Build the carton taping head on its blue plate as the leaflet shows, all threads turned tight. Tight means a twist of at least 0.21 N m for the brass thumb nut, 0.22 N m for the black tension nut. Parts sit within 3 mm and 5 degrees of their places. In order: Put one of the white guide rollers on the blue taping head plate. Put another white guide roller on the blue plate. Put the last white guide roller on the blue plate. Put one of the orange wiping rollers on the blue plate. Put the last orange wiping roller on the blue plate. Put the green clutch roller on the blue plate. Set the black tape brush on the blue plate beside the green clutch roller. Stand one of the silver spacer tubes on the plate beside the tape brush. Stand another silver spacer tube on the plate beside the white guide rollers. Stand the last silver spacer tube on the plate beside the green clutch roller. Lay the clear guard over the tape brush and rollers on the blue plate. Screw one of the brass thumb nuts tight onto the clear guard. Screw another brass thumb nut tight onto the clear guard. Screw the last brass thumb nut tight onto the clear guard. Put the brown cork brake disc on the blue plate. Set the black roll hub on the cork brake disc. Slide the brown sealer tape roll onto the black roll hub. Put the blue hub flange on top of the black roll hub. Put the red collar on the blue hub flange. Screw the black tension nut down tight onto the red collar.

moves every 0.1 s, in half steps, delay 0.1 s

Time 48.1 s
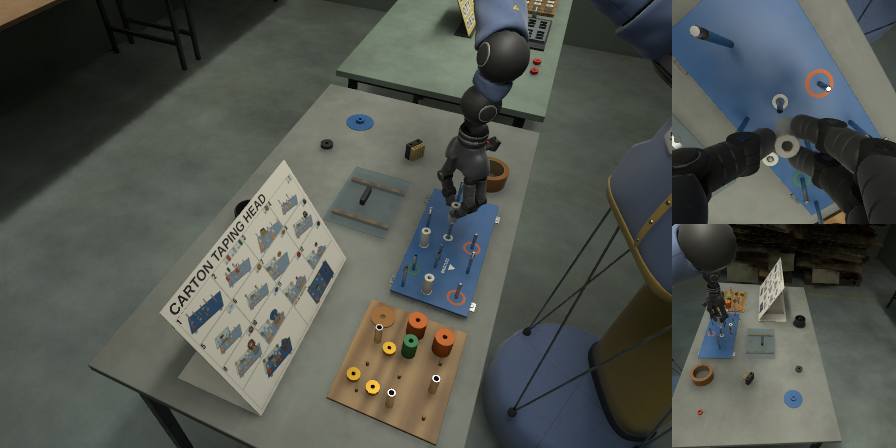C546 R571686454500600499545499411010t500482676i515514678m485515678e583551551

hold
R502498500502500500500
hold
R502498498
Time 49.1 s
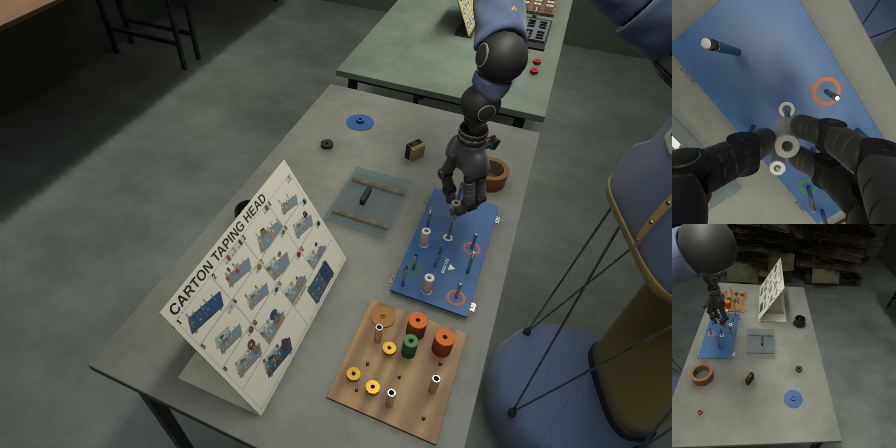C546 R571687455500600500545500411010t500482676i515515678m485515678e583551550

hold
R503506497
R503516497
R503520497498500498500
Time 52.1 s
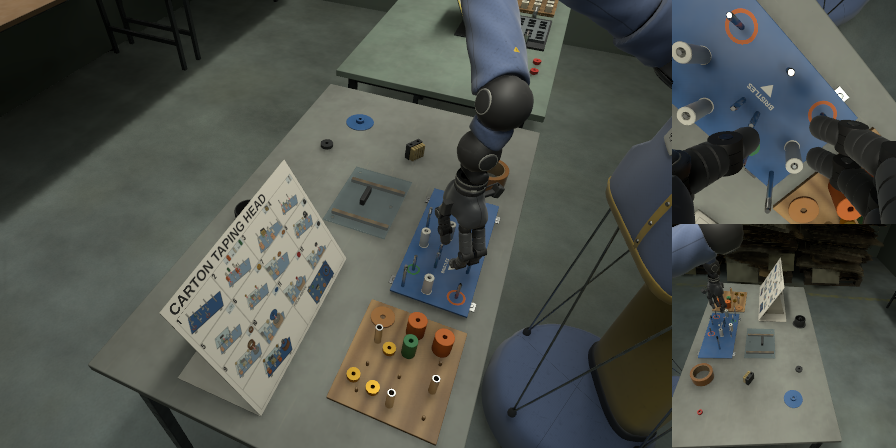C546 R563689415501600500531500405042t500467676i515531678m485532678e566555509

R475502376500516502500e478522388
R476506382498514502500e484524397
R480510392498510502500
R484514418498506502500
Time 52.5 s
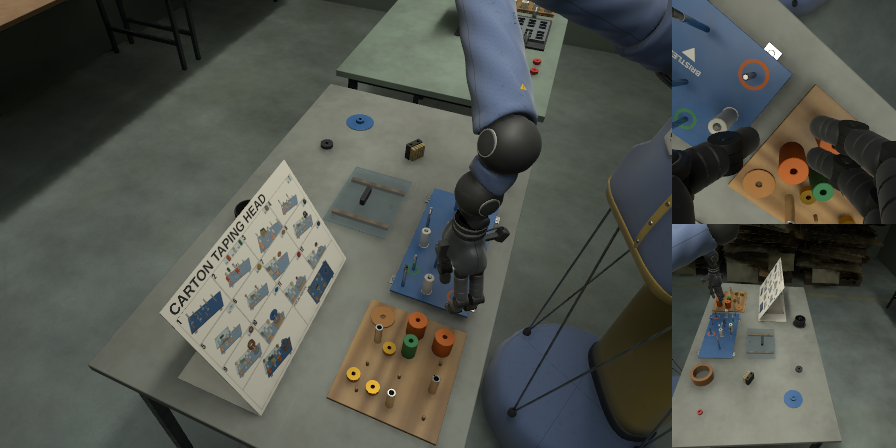C546 R558691389501600500520500402042t500467676i515531678m485532678e563559484

R490516445498504502500
R496514470
R499512488
hold
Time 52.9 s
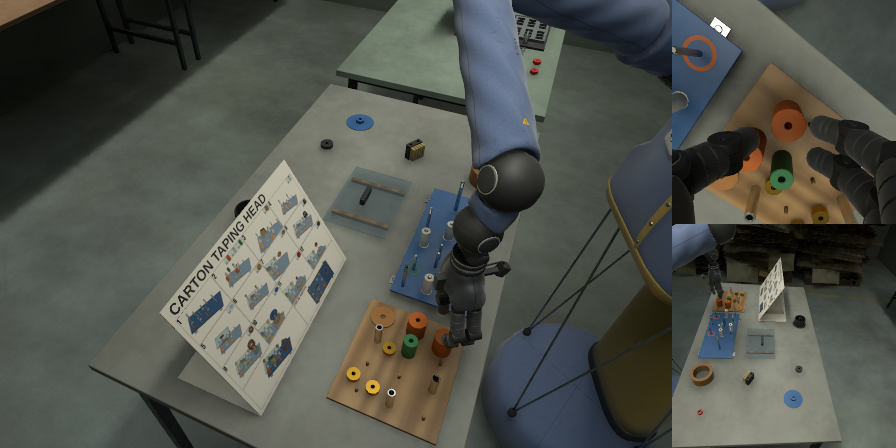C546 R555694378500600500517500401042t500467676i515531678m485532678e562563477

hold
R502498498
hold
R502500500
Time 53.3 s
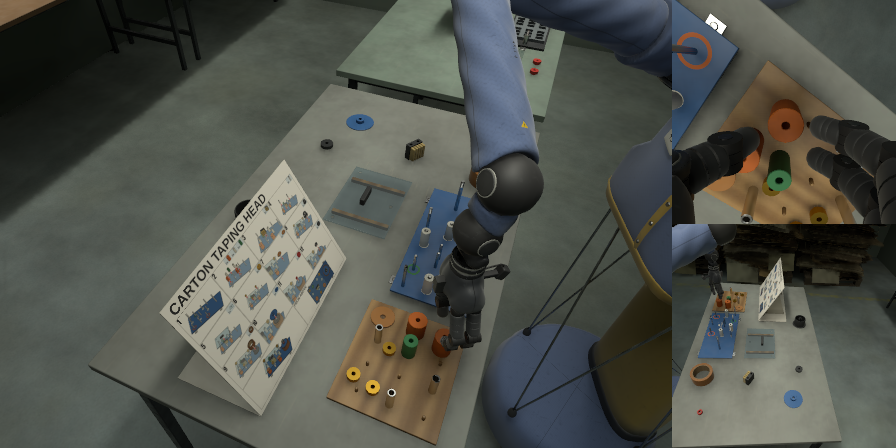C546 R555695378500600500517500402042t500467676i515531678m485532678e561563477

R502508500
R502516500
R502528498e494516491
R502536498
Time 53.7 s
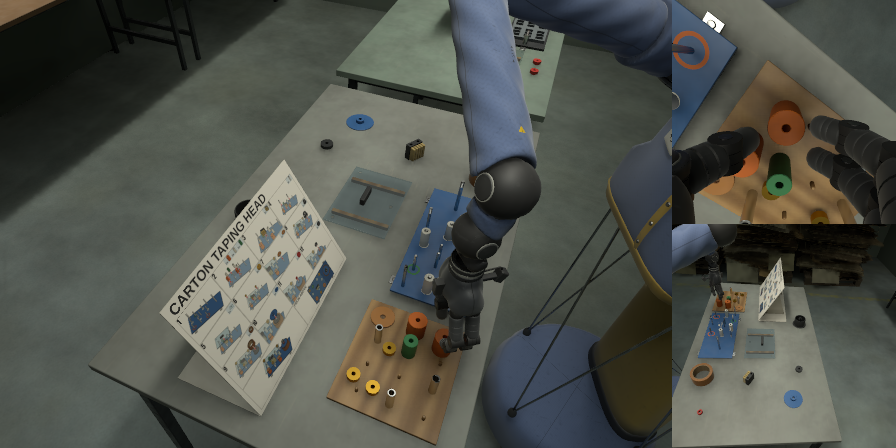C546 R555699378500600500517500402042t500467676i515531678m485532678e561565476

R503536497
R502530500
R502520500
R502510500
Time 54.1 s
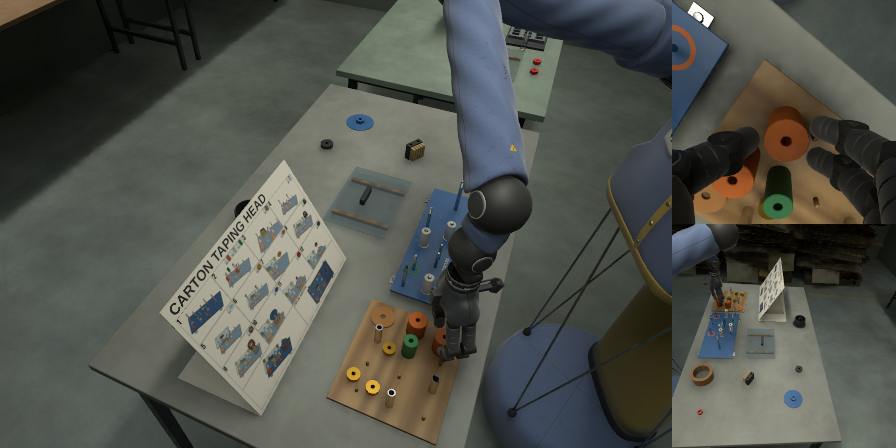C546 R555706378500600500517500402042t500467676i515531678m485532678e559570475

R502504498
hold
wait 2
R502496500t500504500i500495500m500495500
hold
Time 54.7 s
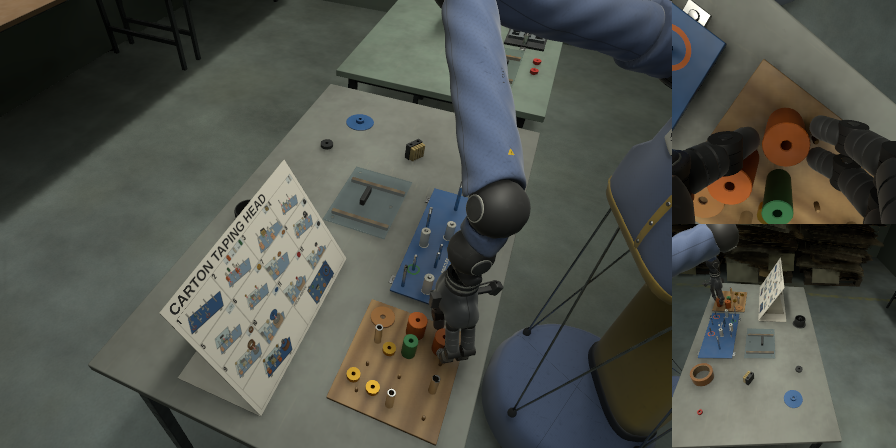C546 R555706378500600500517500402042t500467676i515531678m485532678e559571474

Rt500504500m500495500
R502496500t500504500i500495500m500495500
R502484500t500504500i500495500m500495500
R502468500t500499500i500501500m500495500
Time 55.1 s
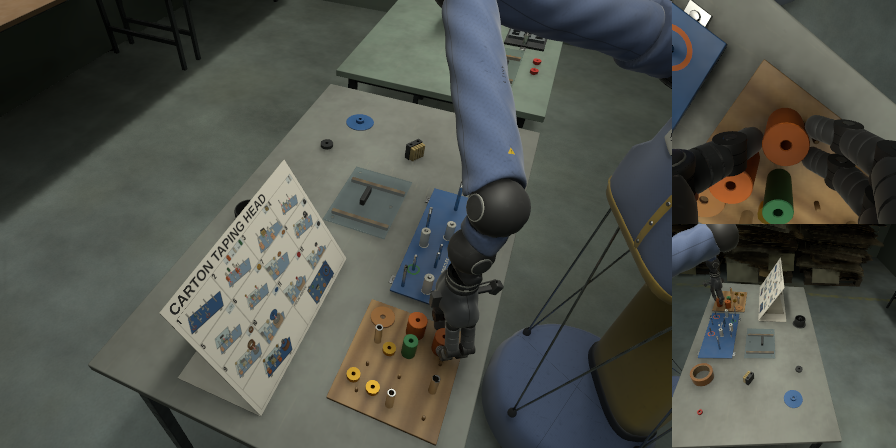C546 R555706378500600500517500402032t500471677i515527678m485526678e559570475

R506442507t500503499i500498499m500498499e513462513
R513420520t500509497i500494498m500495498e519446529
R525414548t500515495i500490497m500491496e519442559
R536424580502498500500i500490497m500490497e521446587
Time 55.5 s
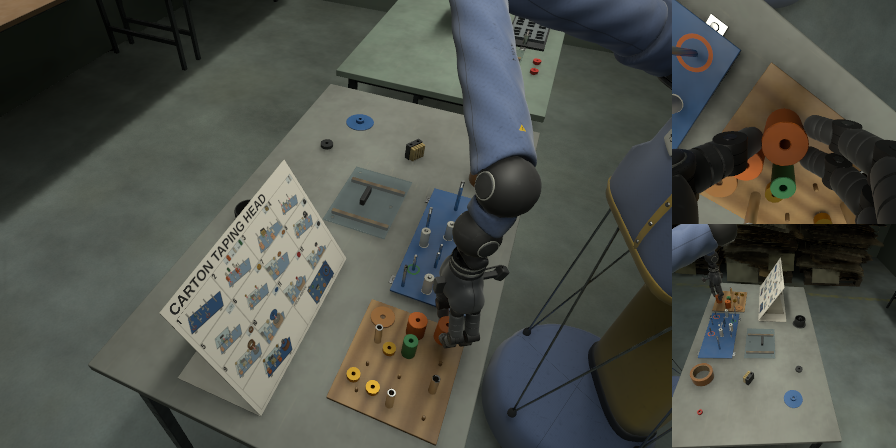C546 R557692381499600500517500401030t500473676i515526678m485525678e563559483

R545444601t500513496i500490497m500489497e521458604
R549464610i500490497e520472612
R552482616502498498500e521482614
R554492617e523490614
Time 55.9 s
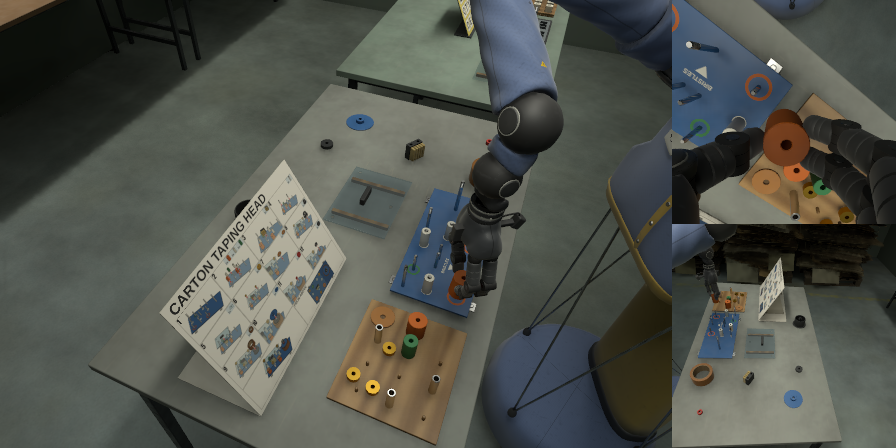C546 R567682404499600499518500402029t500473676i515525678m485524678e568551506

R554498615502498498500e526496611
R554502615e530500610
R551508610e531506606
R547512600e529510596
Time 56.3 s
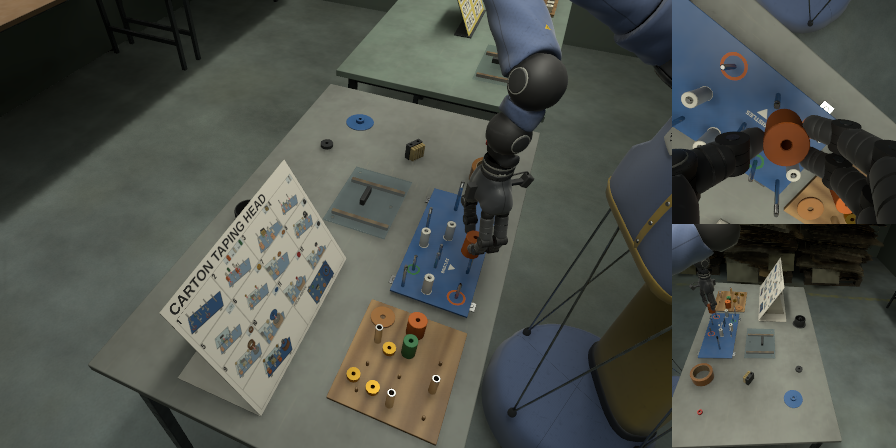C546 R578682429499600499520499402029t500473676i515525678m485524678e575550530

R537516576e522514573
R526516552e515516550
R514516526e504516528
R508512510502498500500
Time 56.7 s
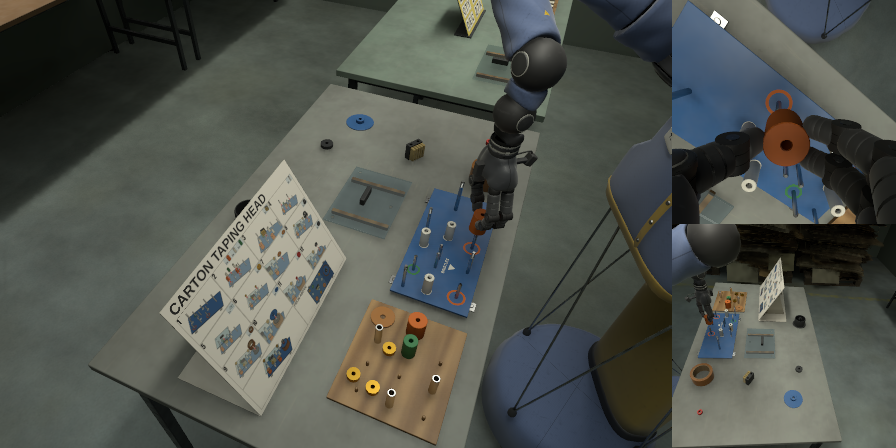C546 R584685445500600499520499402029t500473676i515525678m485524678e578553542

R504506501
hold
hold
hold
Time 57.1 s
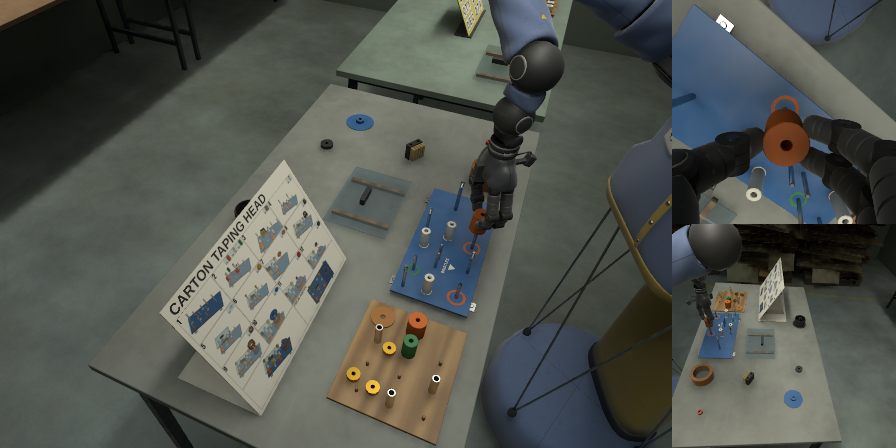C546 R585687446500600500520500402029t500473676i515525678m485524678e578553542

R502508498
R502518498500500498500
R502522498497500497500
R502522498
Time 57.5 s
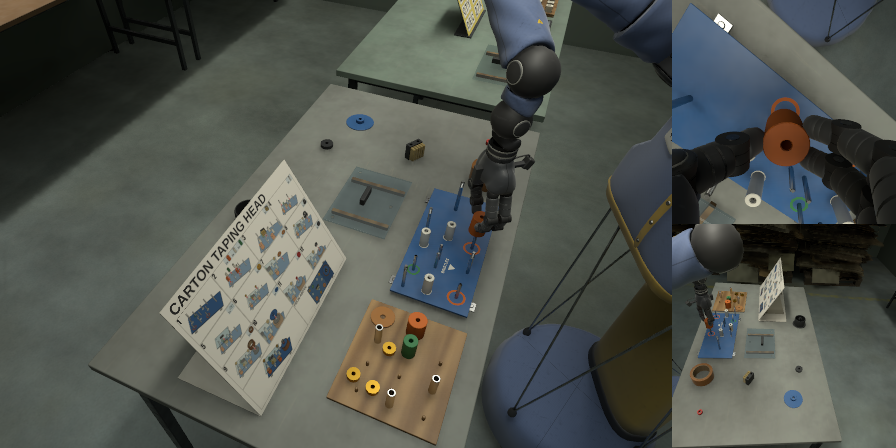C546 R585690446501600500520499402029t500473676i515525678m485524678e576555542

R502530498497500497500
R502538498e488536509
R502546498e484536501
R502544498500500500500e484538500
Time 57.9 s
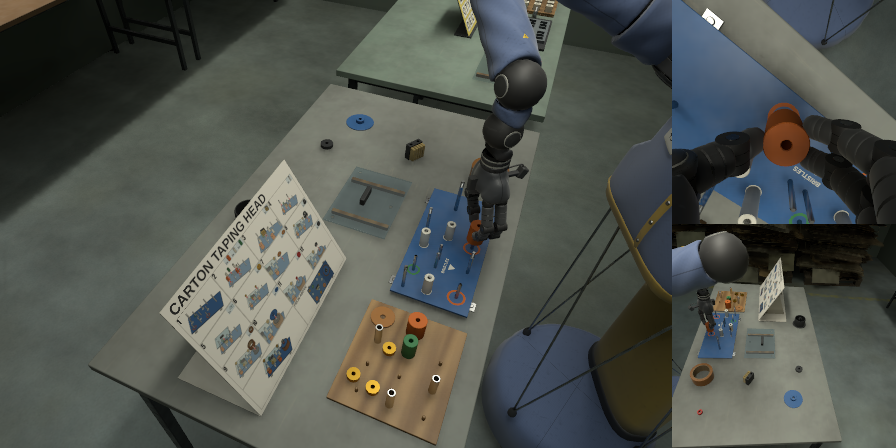C546 R585699446503600498520497402029t500473676i515525678m485524678e573564542

R502532498e488530503
R502518500
R503506497
R503500497
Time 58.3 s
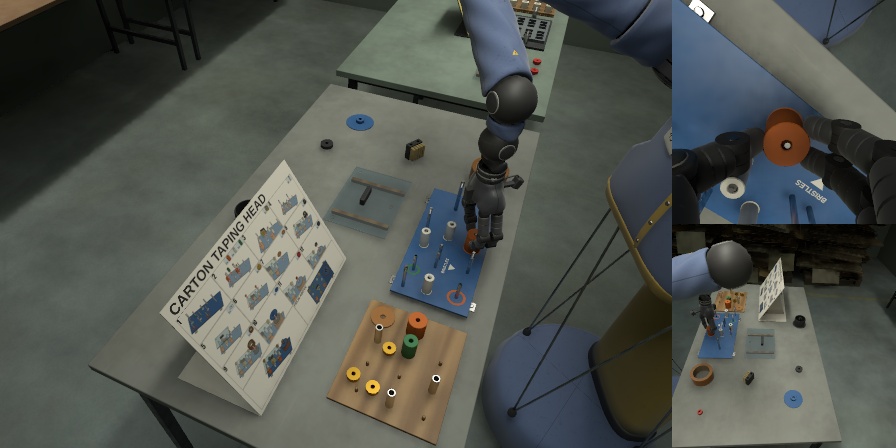C546 R585704446504600498520497402029t500473676i515525678m485524678e571568541

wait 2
Rt500506498i500495499m500494498
R502496498t500499500i500499500m500499500
R502486498t500498500i500502500m500502500
R499470496t500498500i500503500m500503500
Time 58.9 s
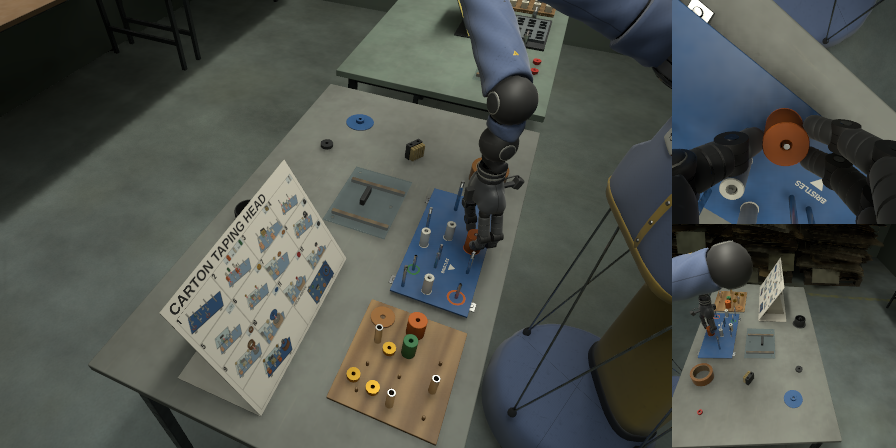C546 R585703445504600498520497402032t500471676i515526678m485525678e571567542

R495446489500498500500t500497500i500504500m500504500
R487430476500494500500t500497500i500504500m500504500e520450496
R464438447500484500500m500504500e504454462
R441456417502474502500e484466426
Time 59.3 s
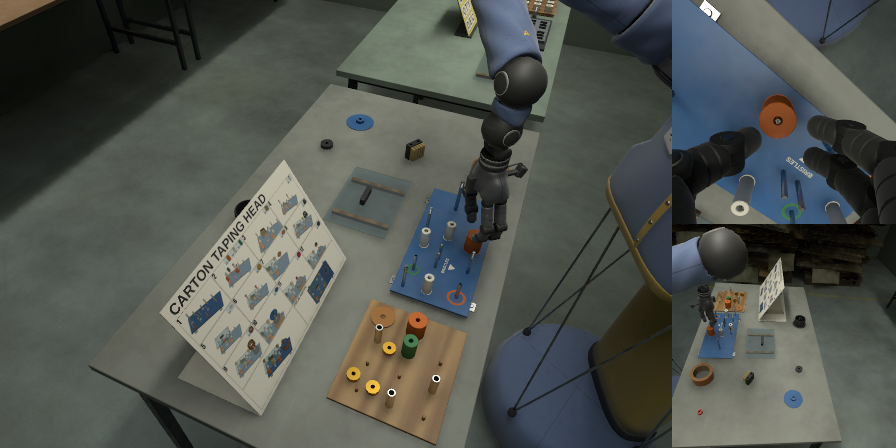C546 R581691440503600498526497404039t500468676i515530678m485530678e574558538

R429472401502468502500t500499500i500501500e474482409
R429484399500466502500i500501500e474492407
R431492400499466504500e476498407
R432496402499466504500e477500405
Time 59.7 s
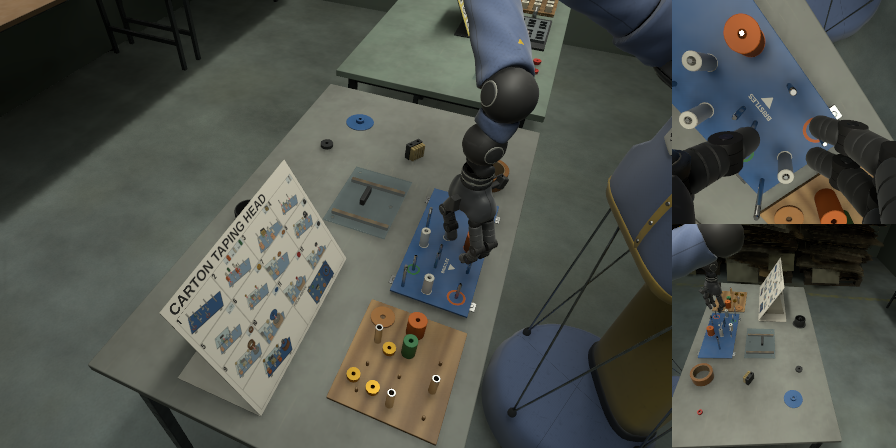C546 R565687418503600500550498413041t500467676i515531678m485531678e568554516

R432502402499466504500e480504400
R429506401499468504500e482508400
R435514408499470504500
R443518418499474504500
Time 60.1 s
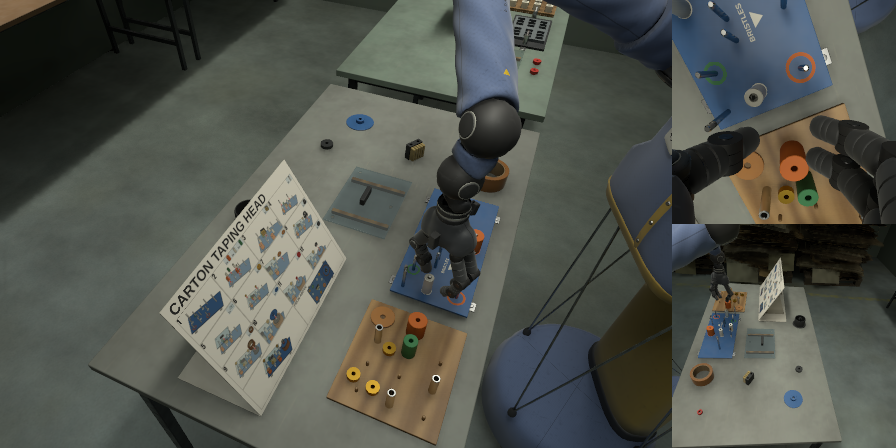C546 R550689397502600500569499428041t500467676i515531678m485531678e564555494

R458524440499484504500
R473526461
R488522482
R496514493498500502500
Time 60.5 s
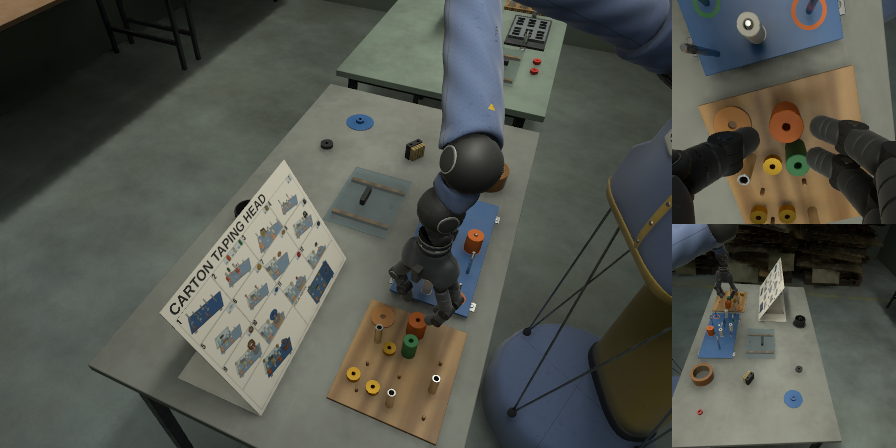C546 R543694388501600500574500433041t500467676i515531678m485531678e562560484

R502506498
hold
hold
hold
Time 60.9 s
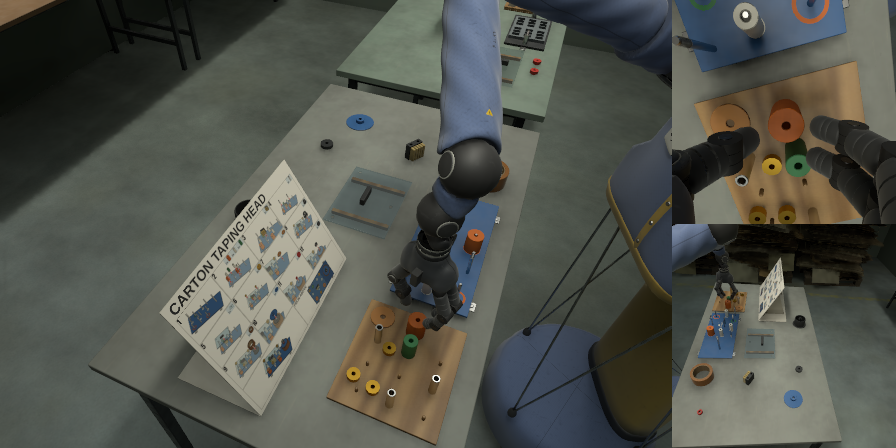C546 R543695387500600500574500433041t500467676i515531678m485531678e562561484

R502506500
R502516500e497510495
R502530498
R502536498
R504536499
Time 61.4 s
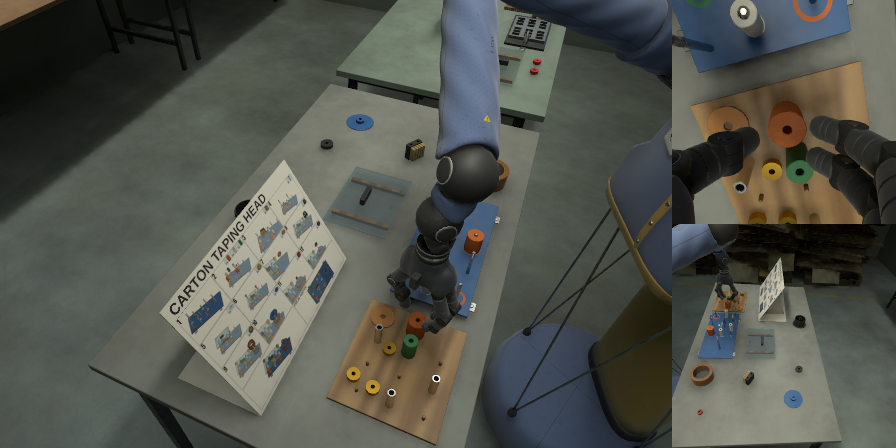C546 R543700387500600500574500433041t500467676i515531678m485531678e561564483

R502528500
R502518498
R503510497
hold
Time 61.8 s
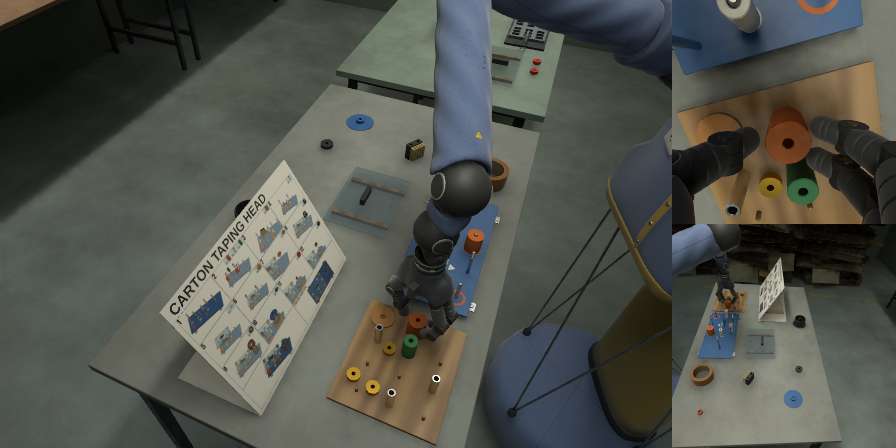C546 R543706388500600500574500433041t500467676i515531678m485531678e559568482

hold
hold
Rt500504500i500495500m500494500
R502498498500498500500
Rt500504500
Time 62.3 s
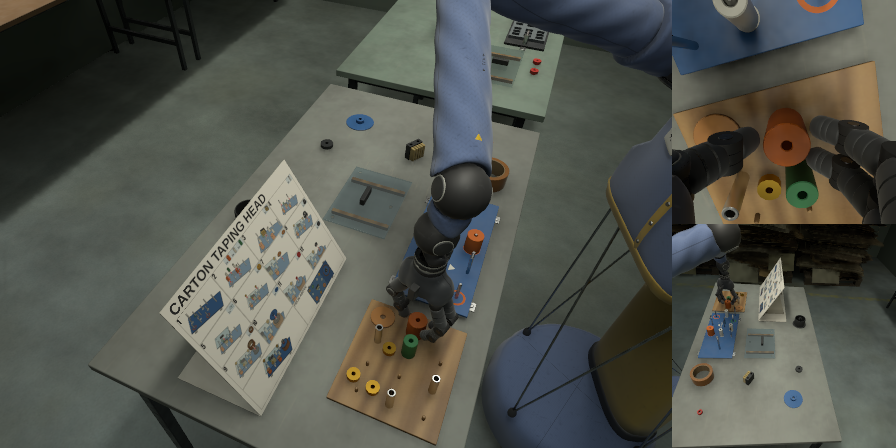C546 R543706388500600500575500433037t500469676i515529678m485529678e559568482

R502496498500500500500t500504500i500495500m500494500
R502488498t500499500i500495500m500494500
R502476500t500500501i500499500m500499499
R504454501t500506498i500497499m500496498e511468506
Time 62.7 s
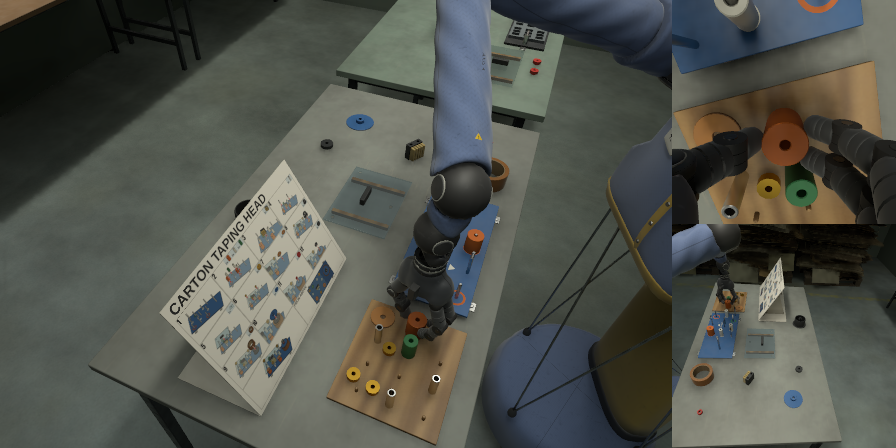C546 R543705387500600500575500434032t500470677i515525678m485524679e560566483

R507432505t500513496i500495498m500494497
R522418516500502500500t500516495i500491497m500490497
R542418532t500513496
R563440552502502500500t500513496i500490497m500489497
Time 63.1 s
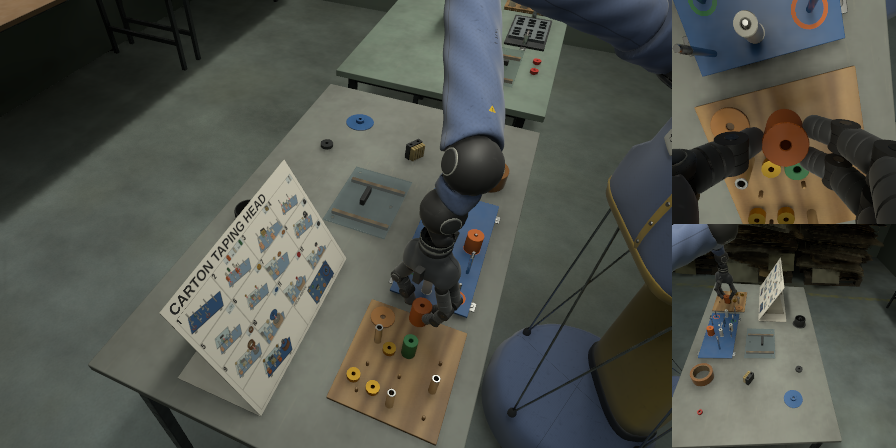C546 R546690390500600499574500433029t500473676i515525678m485524678e564555490

R577468563e518470564
R577490561e513482559
R568500551e507496550
R551506536502502498500e502504536
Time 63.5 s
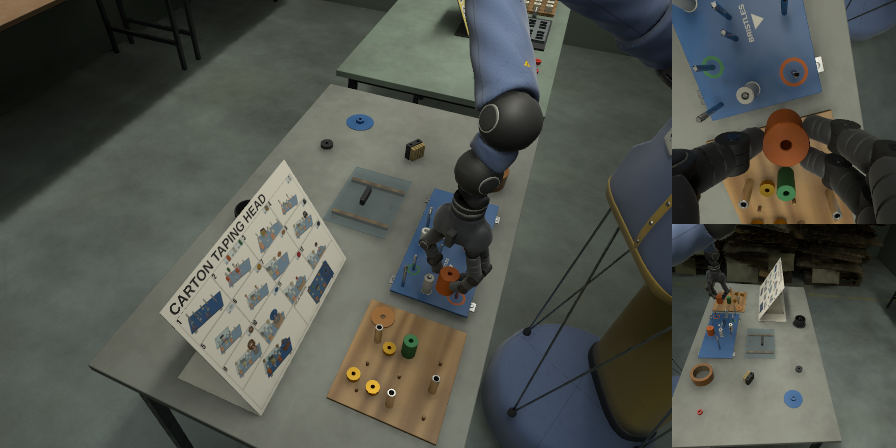C546 R561684403499600500574500433029t500473676i515525678m485524678e568550502

R536510525e499506525
R521510514
R510508506
R504504501
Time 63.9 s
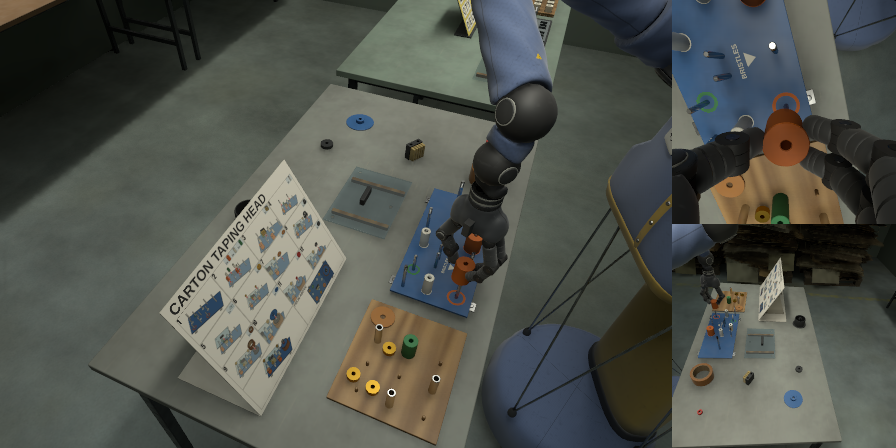C546 R568686409500600500573500432029t500473676i515525678m485524678e568551505

hold
hold
R503508495
R505518495
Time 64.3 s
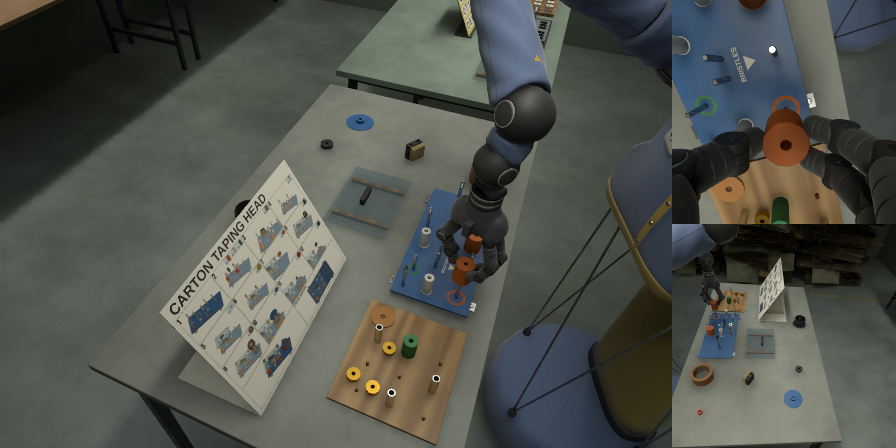C546 R568687409500600500573500432029t500473676i515525678m485524678e567552505

R503522495500500498500
R503524497
R502530498502500498500
R502538498502500498500e487528487
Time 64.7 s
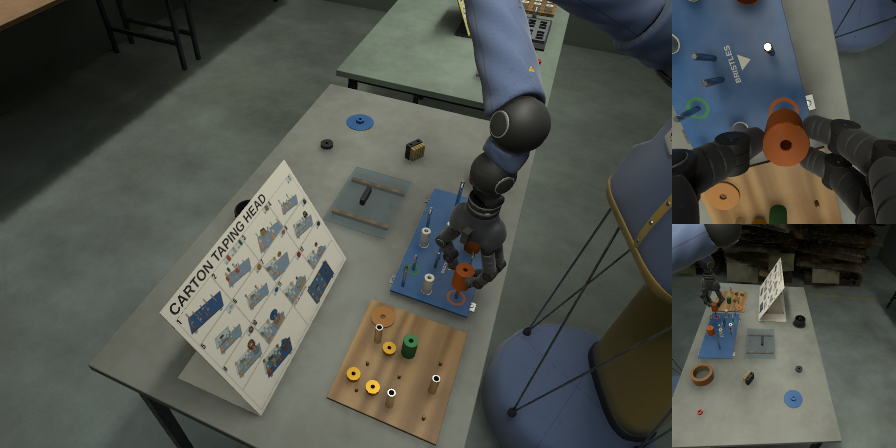C546 R569693408501600500573499432029t500473676i515525678m485524678e565557504

R502546498e485532489
R502544498
R502534500500500500500
R504520499
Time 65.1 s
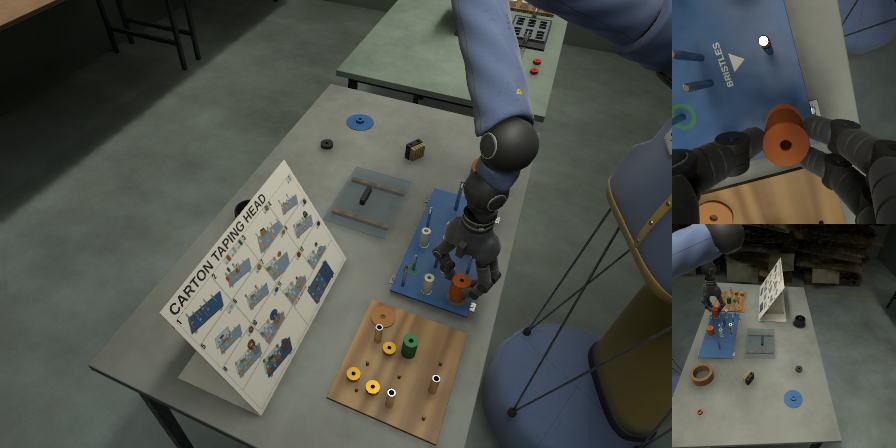C546 R568703408503600501573498432029t500473676i515525678m485524678e562563501

R503506497
hold
hold
Rt500510497i500493498m500492498
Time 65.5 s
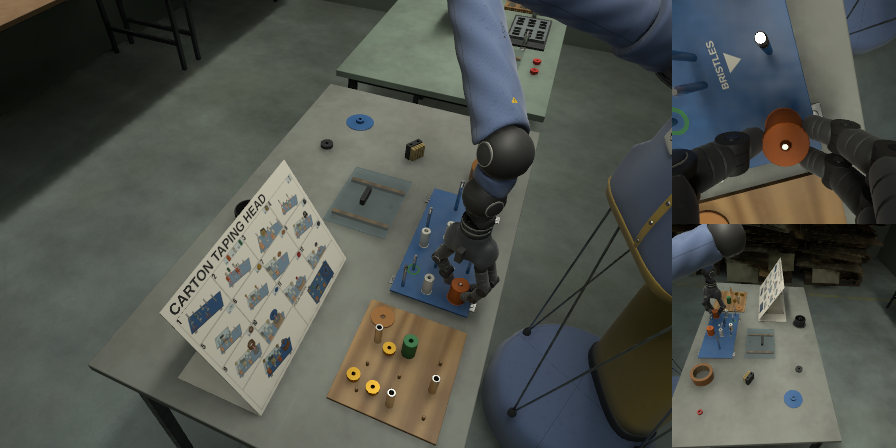C546 R568704408503600501573498432029t500473676i515525678m485524678e561564501

R502496498t500503499i500498499m500497499
R502488498t500499500i500501500m500501500
R499474496t500498500i500502500m500502500
R494450489t500497500i500503500m500503500
R483436477t500497500i500504500m500504500e517460494
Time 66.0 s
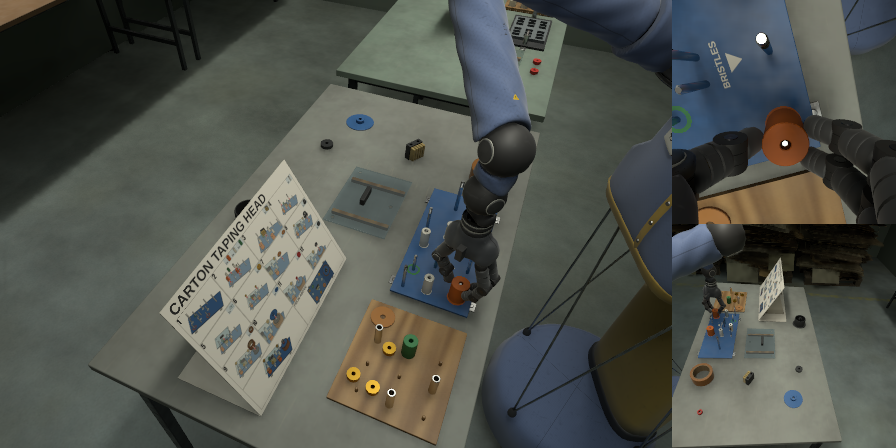C546 R568701408503600500573498432033t500471676i515527678m485526678e563560502

R459448452m500505500e511468465
R432470425500500502500i500503500
R420488413
R420496413499500504500
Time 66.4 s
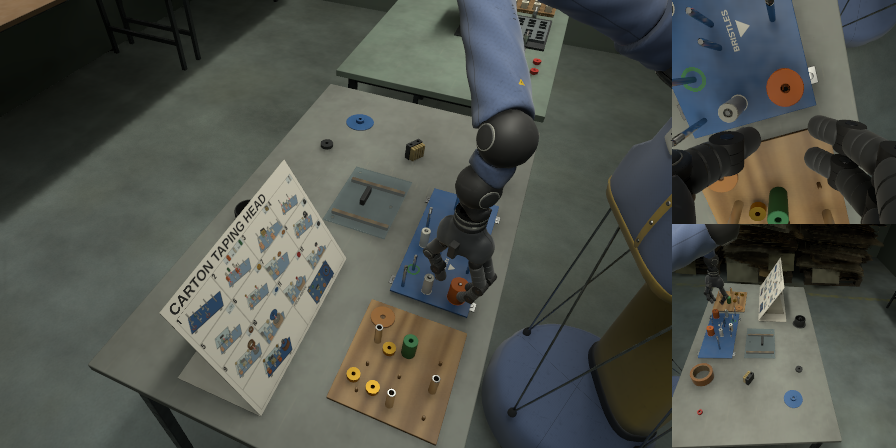C546 R557691396502600501573499432040t500468676i515530678m485531678e564557490

R427500420e494516426
R438504430t500499500e497514429
R453506445
R467508460
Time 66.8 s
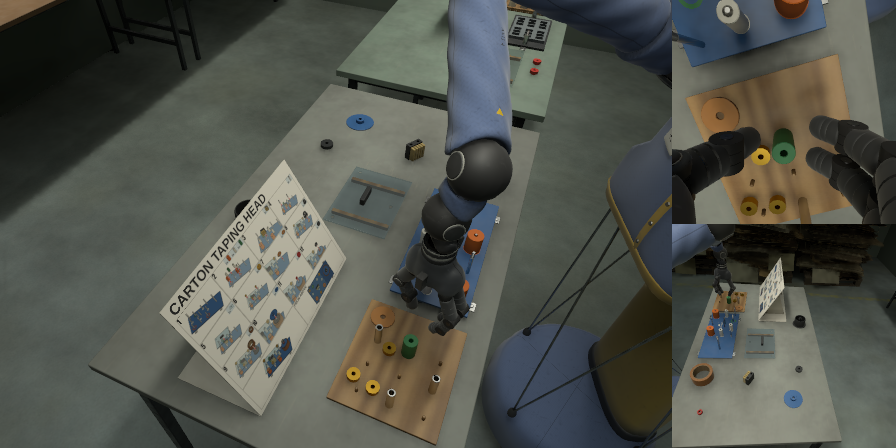C546 R542692380502600500573499432041t500468676i515531678m485531678e563560475

R481510478
R492510492
R499504496
R502500498
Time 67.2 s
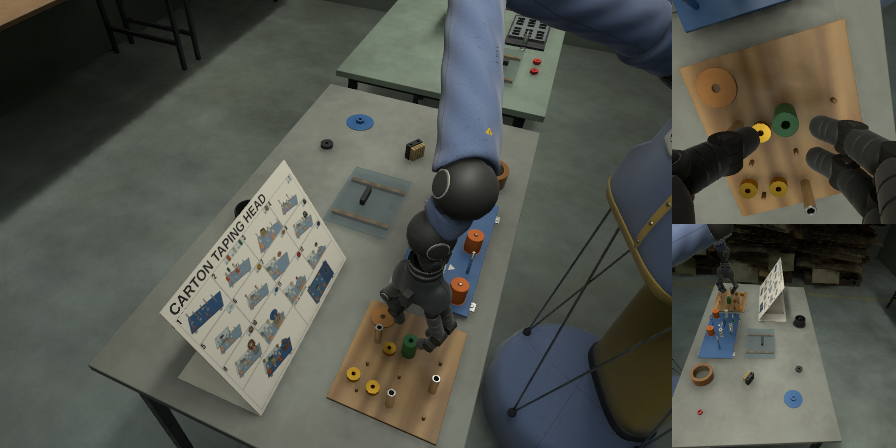C546 R538694375501600500573499432041t500467676i515531678m485531678e562562472

hold
R502498500500500502500
R502498500
hold
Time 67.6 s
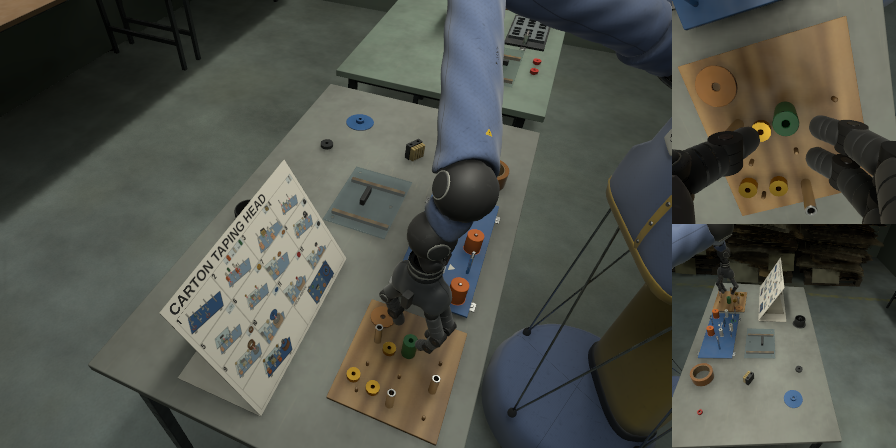C546 R538694375500600500573500432041t500467676i515531678m485531678e563562472

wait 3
R502498500
hold
hold
R504506499t500504500i500495500m500495500
R504518501
R502532502t500501500i500499500m500499500
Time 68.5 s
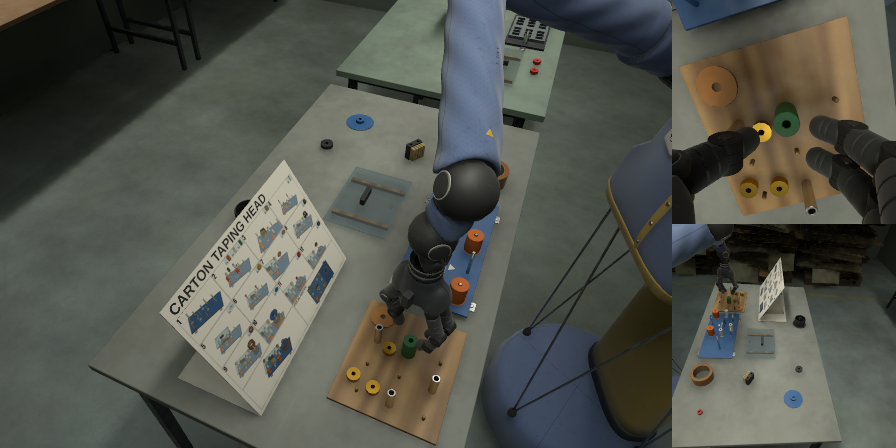C546 R538695376500600500573500432038t500469676i515529678m485529678e562563472

R500538500t500504499i500497499m500497499
R502536500t500502500i500499500m500499500
R504532499t500504499i500497499m500496499
R502522500t500506499i500494499m500494499
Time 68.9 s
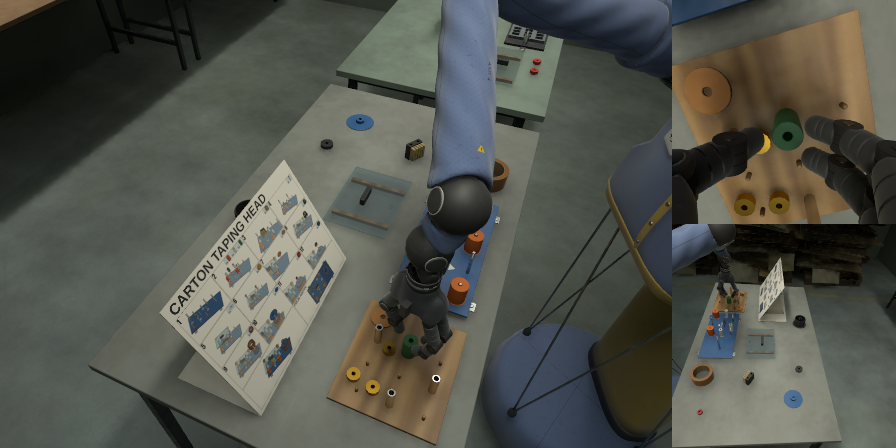C546 R538703376500600500573500432031t500472676i515526678m485526678e560569471

R502512500t500499500i500500501m500501500
Rt500498501i500502501
Rm500503501
hold
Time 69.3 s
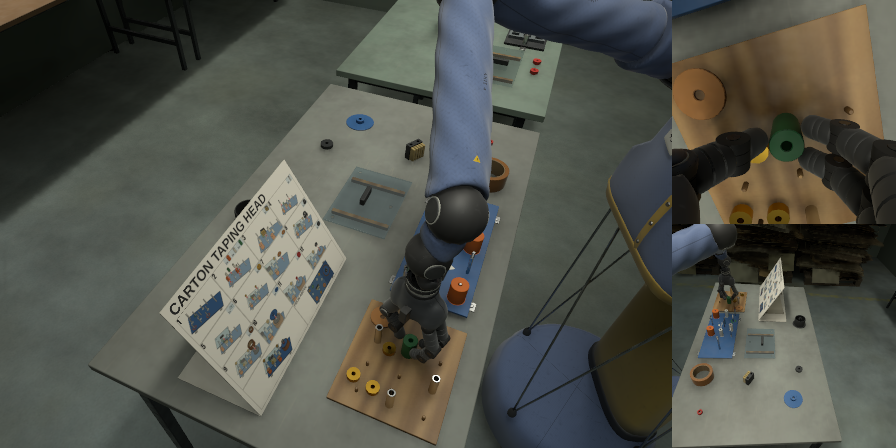C546 R538706376500600500573500432030t500473676i515525678m485526678e560570471

hold
R500498500t500504500i500495500m500495500
hold
Rt500505500i500495500m500494500
R502496498t500504500i500495500m500495500
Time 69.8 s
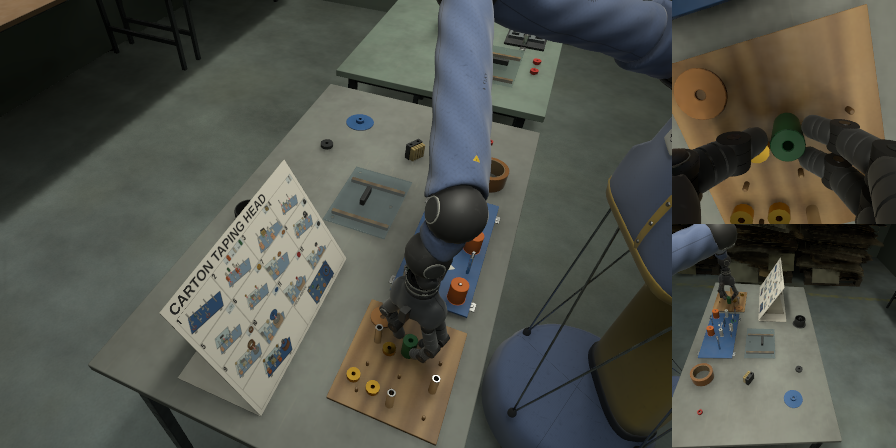C546 R538706376500600500573500432024t500476676i515523678m485523678e560570471

R502486498t500499500i500495500m500499500e502494500
R502472500t500502499i500498499m500498499e507480503
R503446503t500507498i500496498m500495498e510466510
R503424514500498500500t500510497i500496498m500494498e515452523
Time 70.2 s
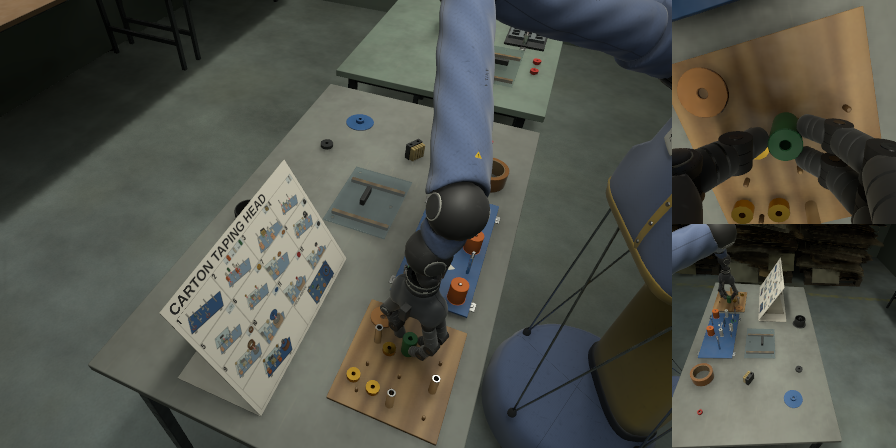C546 R538702376500600500573500432022t500476677i515520678m485521678e561565472

R507418541500492500500t500508497m500495498
R513422571500488500500i500495498m500494498
R517446597500488500500t500508497i500494498m500493498
R518474613500488498500t500509497i500493497m500492497e516470603
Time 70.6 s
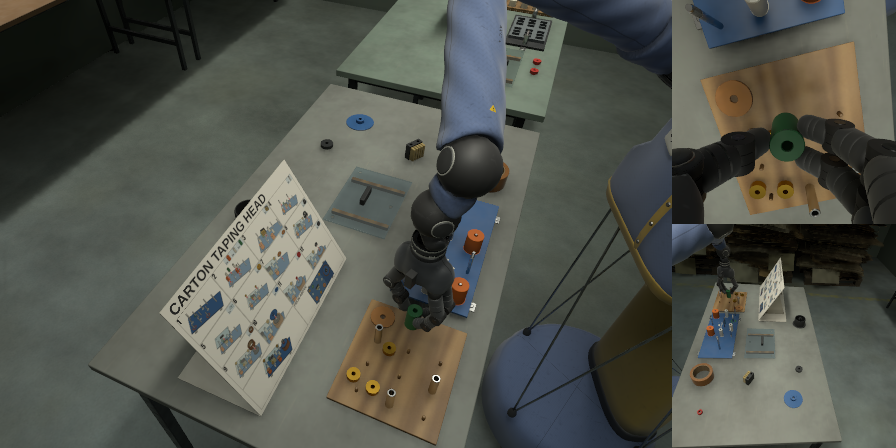C546 R539685387499600500577500437020t500478676i515520678m485521678e565553488

R519490617502488498500t500510497i500492498m500491497e516478603
R521496614502488498500i500492497e518484600
R519500606502488500500e519490596
R517504597502490500500t500510496e519496586
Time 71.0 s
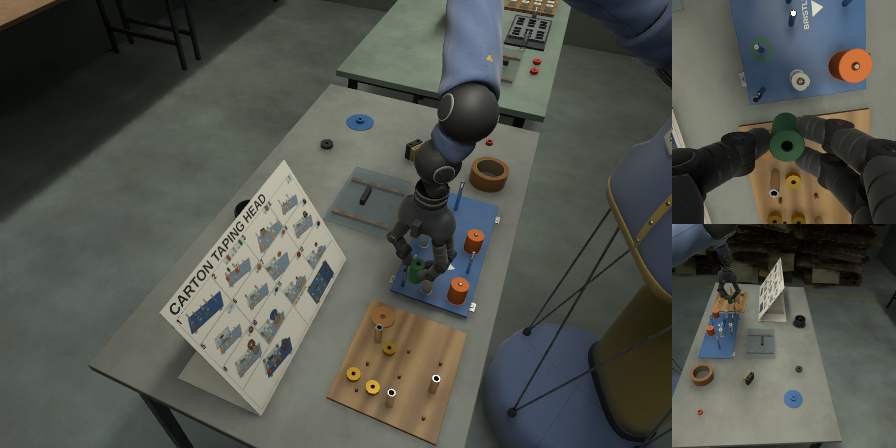C546 R543684413500600499583500444019t500478676i515520678m485520678e570549511

R514506573502494498500e514502564
R511508549e509504541
R506510525502498500500
R502508510
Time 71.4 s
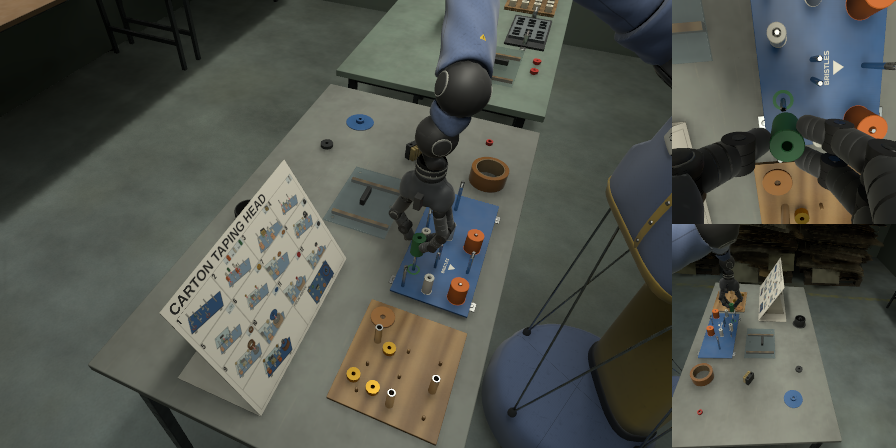C546 R546686428500600499585499447019t500478676i515520678m485520678e572549521

hold
hold
hold
R504508499
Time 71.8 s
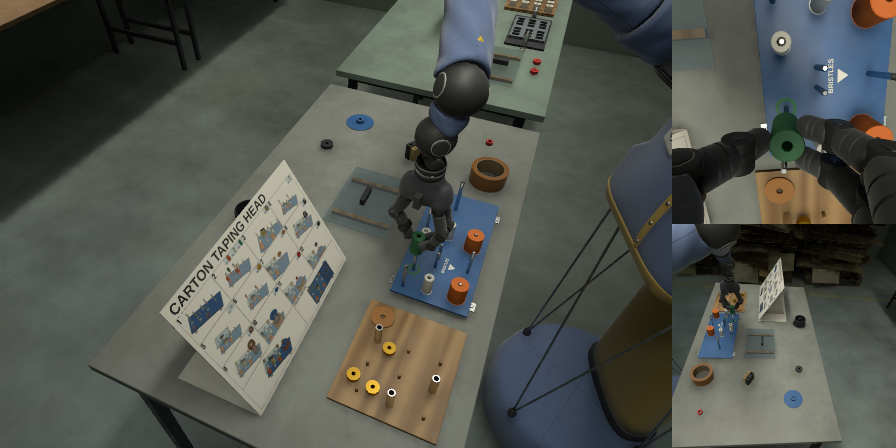C546 R546687429500600500585500448019t500478676i515520678m485520678e572549521

R506518501
R506522499
R504522499
R502530500498500500500
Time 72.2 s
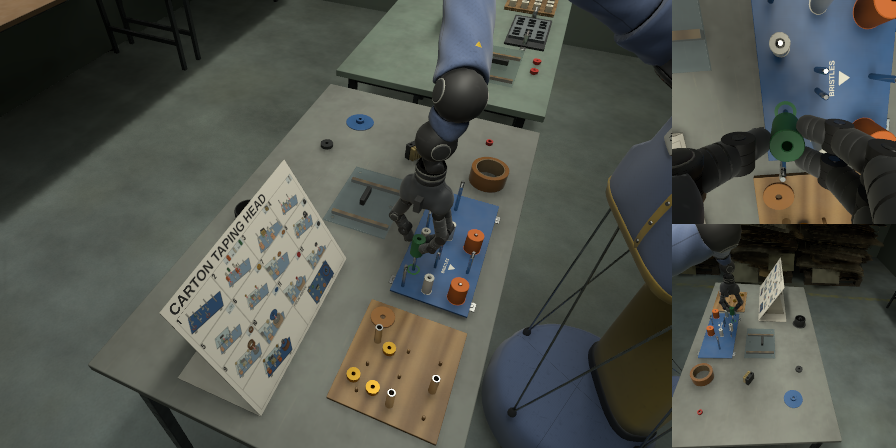C546 R546691429500600500585500448019t500478676i515520678m485520678e570552521

R502540498
R502546498e483534498
R503544497e484530493
R503532497e487524497
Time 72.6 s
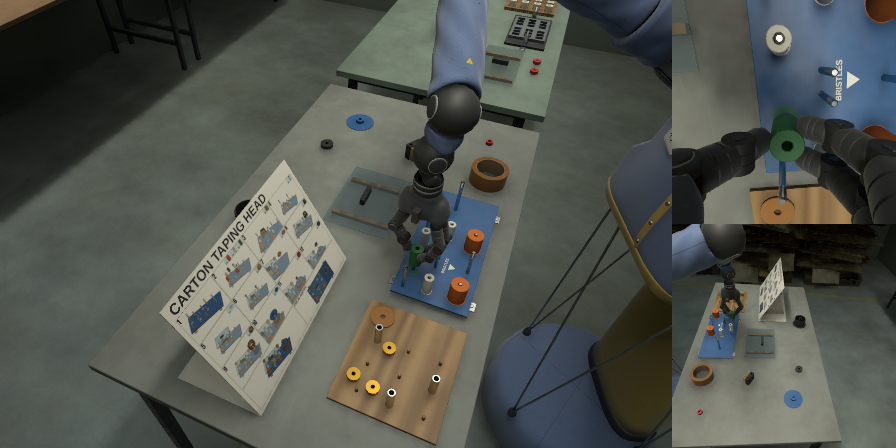C546 R546700429500600499585499448019t500478676i515520677m485520678e567559520

R502520500e492518500
R502506500
hold
hold
